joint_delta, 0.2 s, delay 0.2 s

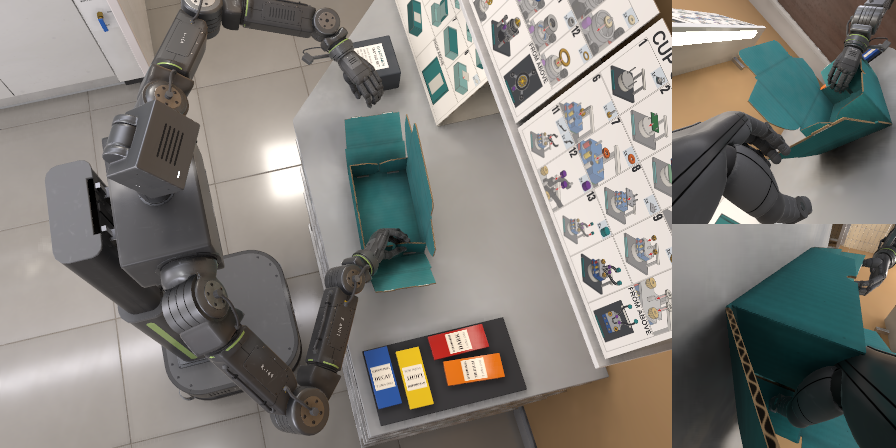R joints 34 49 -65 117 -2 -35 -12, 522 -104 39, 86 -13 -49, 15 99 0, 0, tips 12 34 104, 18 44 105, 4 43 104, -10 43 101, -23 41 92. L joints 57 68 -72 85 151 -48 -89, 529 272 101, 21 -47 -86, -35 79 -51, 44, tips 13 -11 104, 18 -68 105, 3 -68 105, -11 -68 102, -23 -70 92. Torso joints 766. Base. Camera 261 -554 1534, 8 34 -94, 97 -25 -1

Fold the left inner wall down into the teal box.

R481495508492467512508501t506534478i498482490m500490494r501496499l500500500 L338444648526485547466499t500500500m500500500r500500499l500500500 B500500500
